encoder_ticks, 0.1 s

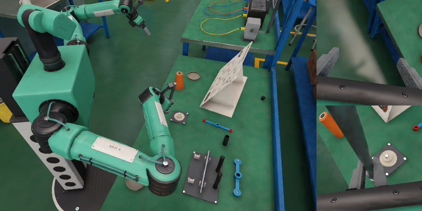R joints 85 29 -94 125 -139 59 79, 518 57 160, 51 54 -66, 56 -80 -22, 15. L joints 74 107 -57 123 -100 81 48, 416 598 291, 44 27 -86, 50 -87 -2, 110. Torso joints 514. Base. Camera 401 -726 921, 5 70 -71, 100 -10 -2
3015,2378,976,3467,464,2714,2952,15,2889,3270,1394,3449,911,2972,2590,110,514,0,0,2048

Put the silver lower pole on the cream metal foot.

3037,2338,951,3457,437,2702,2866,0,2889,3270,1394,3450,911,2972,2590,110,514,0,0,2048
